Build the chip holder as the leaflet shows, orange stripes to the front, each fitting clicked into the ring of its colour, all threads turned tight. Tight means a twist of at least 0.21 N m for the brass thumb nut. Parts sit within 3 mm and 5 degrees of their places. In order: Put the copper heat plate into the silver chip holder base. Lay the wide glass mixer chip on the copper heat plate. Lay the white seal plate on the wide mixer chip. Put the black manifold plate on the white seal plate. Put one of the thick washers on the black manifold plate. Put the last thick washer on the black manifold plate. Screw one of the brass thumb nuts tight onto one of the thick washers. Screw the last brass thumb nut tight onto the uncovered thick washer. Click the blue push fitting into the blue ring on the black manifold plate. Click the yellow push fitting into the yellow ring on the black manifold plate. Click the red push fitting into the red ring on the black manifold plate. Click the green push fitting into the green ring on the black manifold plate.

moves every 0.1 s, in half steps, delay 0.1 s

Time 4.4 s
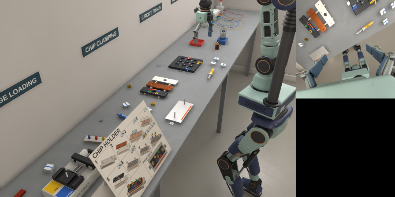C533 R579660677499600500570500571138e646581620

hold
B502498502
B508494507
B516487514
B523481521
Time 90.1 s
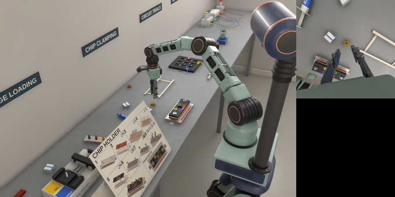C533 R498724624501600499472501596044e559627568

R496528500
hold
hold
R502500500
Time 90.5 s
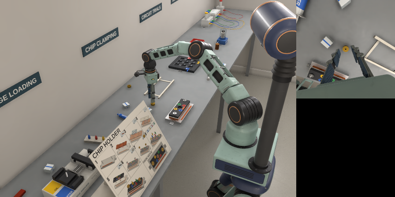C533 R495731624500600499472501596044e558632570

R502504502
R506522502502500500500
R510542501
R508546501
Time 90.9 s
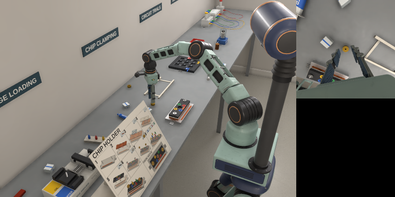C533 R496732624500600500472500596044e558632570

R504538502
R500518500
hold
R500500500
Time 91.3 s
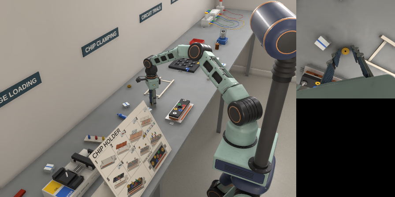C533 R497740624500600500472500596044e557635571

R500500500500498502476
hold
R500500500500500500500
hold
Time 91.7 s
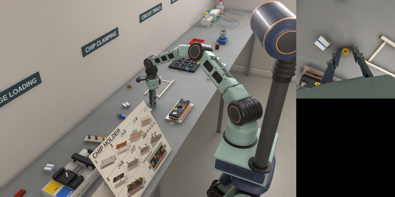C533 R497740624499600500471499596038e558634571

hold
hold
hold
hold
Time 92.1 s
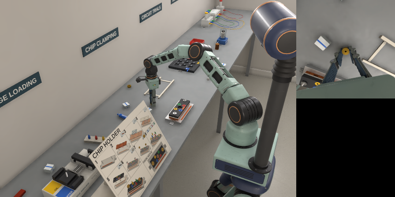C533 R497740624500600500471500596025e558635571

hold
R502466500
R506432500500496500500
R522410496500484500500
R540414493500468500500
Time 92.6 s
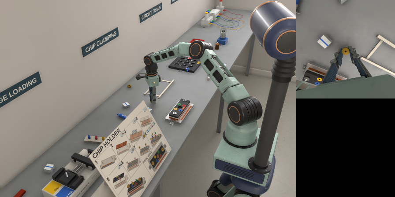C533 R497733624500600501470499595025e559631570

R555438490498454500500
R569466487498444498500
R573488486498440498500
R573494484498440500500e568470499
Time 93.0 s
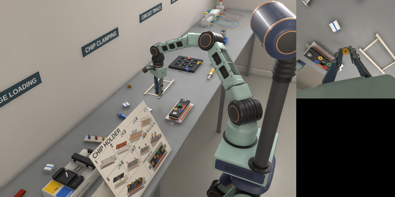C533 R509720622500600501441499581025e570618567

R575500484498440500500e570474499
R575500486500438500500e566476493
R573500486500440498500e562480491
R573498484498440498500e559482489
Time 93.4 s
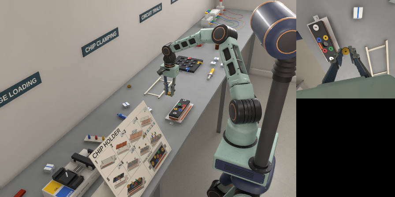C533 R525719619499600501412499547025e585612566

R575498486498440500500e561484487
R571500486498442500500e559486487
R557502490500452500500
R543504491500464498500
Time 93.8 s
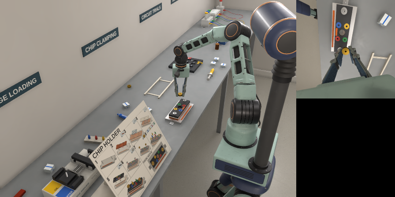C533 R539719616500600500400499509025e598608563

R522504494498480498500
R506500500
R500500500500500500500
hold
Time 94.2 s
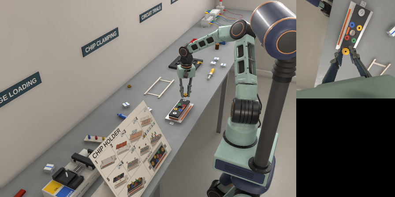C533 R547720614500600500401500486025e603607562

hold
hold
hold
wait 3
R499512508
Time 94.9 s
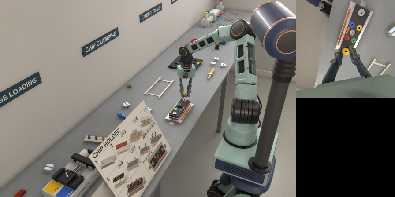C533 R547720614500600500401500487025e603607562

R499522516
R499522516
R499514508
R498510502
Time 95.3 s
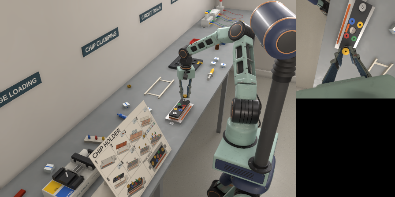C533 R547724617500600500401500487025e602610564

R498510502
R500510500
R500510500
R500510500
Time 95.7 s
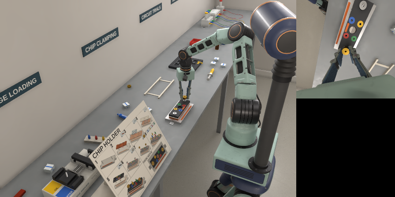C533 R547726617500600500401500487025e602611565

R500510500
hold
R500502500
hold
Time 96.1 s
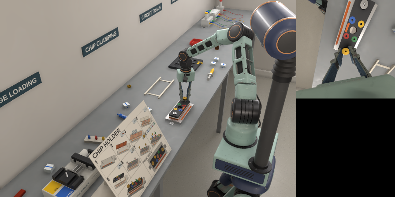C533 R547727617500600500401500487025e602612566

hold
R500502500500546500500
R500502500500592500500
R500502500500610500500
R500502500500612500500
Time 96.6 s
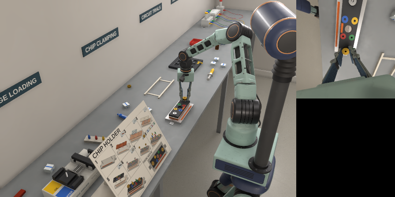C533 R547727617500600500402500520025e599610565

R500502500500610498500
R500502500500610498500e471490488
R500502500500612498500
R500502500500612498500
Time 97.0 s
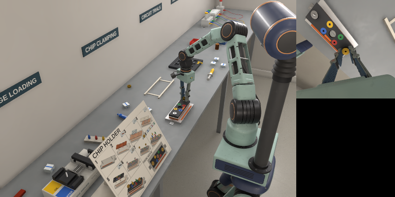C533 R547727617500600500449500586025e592607562

R500502500500612498500
R500502500500612498500
R500502500500610498500
R500502498500610498500
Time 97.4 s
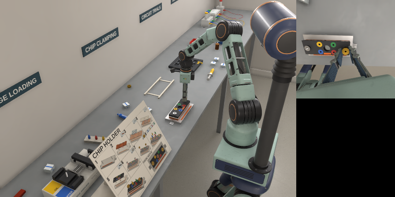C533 R547727617499600500530500595025e585605558

R500502498500610498500
R500502498500612498500
R500502498500610498500e471500492
R500502498498610498500
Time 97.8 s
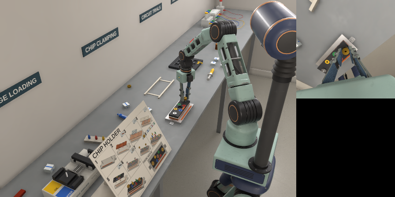C533 R547727617499600500586500551025e578603555

R500502498498610498500
R500502498500610498500
R500502498500610498500
R500502498498610498500
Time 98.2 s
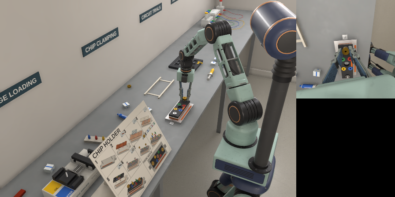C533 R547727618499600500592501461025e571603553

R500502498500612498500
R500502498500612498500
R500502498498610498500
R500500498498612498500
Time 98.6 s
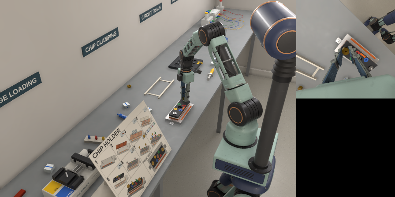C533 R547727618499600501534501406025e564604550

R500500498498610498500e471510492
R500500498498608498500
R500500498498604498500
R500500498500592498500
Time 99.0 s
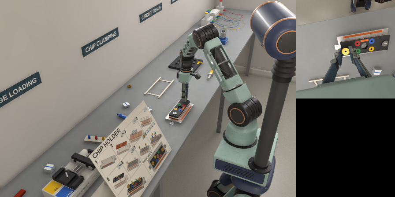C533 R547727618499600500462500408025e557605547

R500500498500556498500
R500500498498520498516
hold
R500500500500498500500
